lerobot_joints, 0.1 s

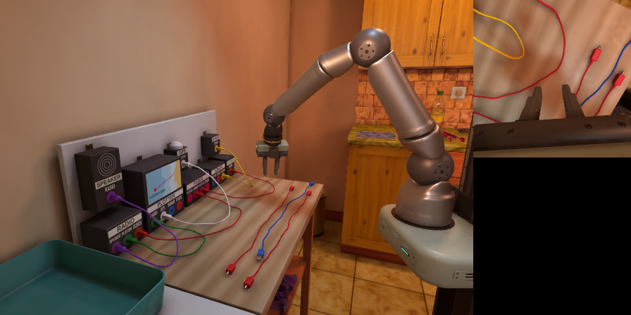R joints -2 26 -34 109 7 42 50, 477 -247 101, 3 -20 -98, -99 -11 -1, 31. Torso joints 503. Base. Camera 569 856 454, 3 -96 -26, -100 -3 -1
{"j1.pos": -2.1, "j2.pos": 26.2, "j3.pos": -34.0, "j4.pos": 108.7, "j5.pos": 7.5, "j6.pos": 42.4, "j7.pos": 50.2, "grip.pos": 28, "t1.pos": 502.8, "forward.pos": 0.0, "left.pos": 0.0, "turn_left.pos": 0.0}

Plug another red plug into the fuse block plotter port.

{"j1.pos": -9.8, "j2.pos": 25.7, "j3.pos": -43.6, "j4.pos": 115.6, "j5.pos": 1.7, "j6.pos": 38.0, "j7.pos": 65.5, "grip.pos": 28, "t1.pos": 502.7, "forward.pos": 0.2, "left.pos": -0.1, "turn_left.pos": 0.0}
